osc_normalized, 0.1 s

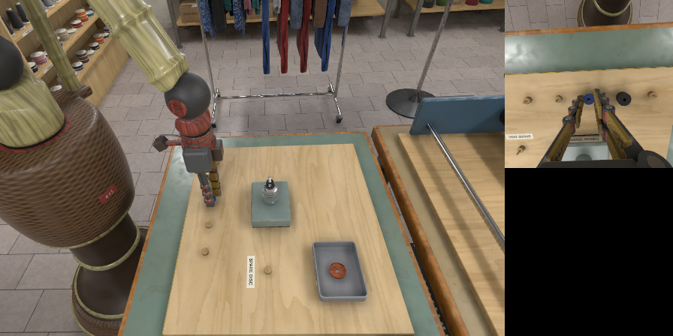R 529 54 41, 0 0 -100, -42 91 0, 21. Camera 864 -332 623, -34 62 -71, 90 43 -6

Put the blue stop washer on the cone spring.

[0.012, 0.004, 0.072, 0.000, 0.000, 0.000, 0.77]
